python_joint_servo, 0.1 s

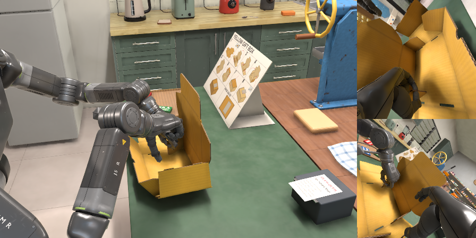R joints 44 31 -39 120 40 -74 15, 478 -67 185, 29 12 -95, 71 63 30, 76, tips 15 2 125, 24 92 125, 6 93 125, -10 40 66, -21 39 60. L joints 41 35 -46 96 52 -60 -25, 527 141 34, 26 12 -96, -49 87 -2, 0, tips 16 -39 105, 19 -53 106, 7 -46 62, -10 -43 56, -22 -42 51. Torso joints 346. Base. Camera 331 -808 688, 20 85 -49, 97 -25 -3
right.servo_j([0.760, 0.545, -0.674, 2.090, 0.701, -1.291, 0.254])
right.gripper.move(0.076)
right.move_thumb(0.015, 0.002, 0.125)
right.move_index(0.024, 0.092, 0.125)
right.move_middle(0.006, 0.093, 0.125)
right.move_ring(-0.010, 0.040, 0.066)
right.move_little(-0.021, 0.039, 0.060)
left.servo_j([0.720, 0.612, -0.806, 1.669, 0.900, -1.055, -0.437])
left.gripper.move(0.000)
left.move_thumb(0.016, -0.039, 0.105)
left.move_index(0.019, -0.053, 0.106)
left.move_middle(0.007, -0.046, 0.062)
left.move_ring(-0.010, -0.043, 0.056)
left.move_little(-0.022, -0.042, 0.051)
torso.move(0.346)
base.move(0.000, 0.000, 0.000)

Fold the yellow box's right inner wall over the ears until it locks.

right.servo_j([0.628, 0.703, -0.599, 2.121, 0.758, -1.089, 0.172])
right.move_thumb(0.015, 0.003, 0.124)
left.servo_j([0.712, 0.608, -0.814, 1.644, 0.901, -1.045, -0.452])
left.gripper.move(0.001)
left.move_thumb(0.021, -0.061, 0.090)
left.move_index(0.024, -0.033, 0.092)
left.move_middle(0.007, -0.045, 0.063)
left.move_little(-0.021, -0.042, 0.051)
base.move(0.000, 0.000, 0.001)
